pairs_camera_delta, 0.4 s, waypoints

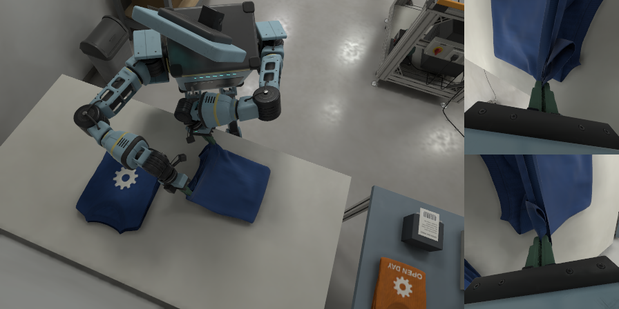R -175 151 1084, 41 56 71, 83 8 -55, 4. L -88 -56 1184, 43 53 73, -82 -9 56, 3. Base. Camera 1159, 4 -42 -91

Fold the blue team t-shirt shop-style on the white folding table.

R: position x=-1 y=+2 z=+4 rotation rx=-0.3 ry=+0.3 rz=-0.1 grip=-3 | L: position x=-1 y=+2 z=+4 rotation rx=-0.2 ry=+0.3 rz=-0.2 grip=-3 | base forward=+0 left=+0 turn_left=+0.0
